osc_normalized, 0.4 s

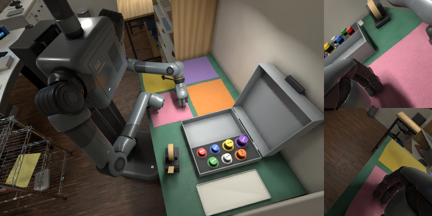R 214 112 776, 0 0 -100, -40 92 0, 43, tips 16 17 123, 26 76 125, 6 75 124, -13 41 66. L 362 172 777, 0 0 -100, -40 92 0, 42, tips 17 -17 124, 26 -75 125, 6 -75 124, -13 -40 67. Base. Camera 476 -449 1599, -22 55 -80, 97 19 -13

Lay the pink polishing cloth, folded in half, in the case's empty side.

[-0.003, -0.005, -0.009, 0.000, 0.000, 0.000, 0.15, -0.003, 0.020, -0.005, 0.003, -0.015, -0.003, 0.000, 0.000, 0.000, 0.000, 0.000, 0.000, 0.000, 0.001, -0.008, 0.000, 0.000, 0.000, 0.38, 0.009, -0.093, -0.012, -0.001, 0.044, -0.004, 0.000, 0.035, -0.009, 0.000, 0.000, -0.009, 0.000, 0.000, 0.000]
